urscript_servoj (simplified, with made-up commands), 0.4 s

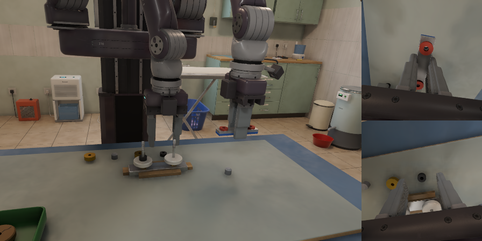R joints -35 45 34 77 0 24 35, 404 49 52, 0 0 -100, 0 100 0, 51. L joints 1 28 56 60 0 36 -90, 486 198 103, 0 0 -100, 100 1 0, 19. Torso joints 837. Base. Camera 952 -72 308, -90 27 -34, 26 96 6
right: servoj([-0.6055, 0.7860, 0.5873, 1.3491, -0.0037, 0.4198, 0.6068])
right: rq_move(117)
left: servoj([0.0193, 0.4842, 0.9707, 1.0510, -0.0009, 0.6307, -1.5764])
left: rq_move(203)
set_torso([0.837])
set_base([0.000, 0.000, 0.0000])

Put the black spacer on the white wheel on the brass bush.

right: servoj([-0.6090, 0.7786, 0.5964, 1.3623, 0.0017, 0.4089, 0.6054])
left: rq_move(255)
set_base([0.000, 0.000, 0.0003])
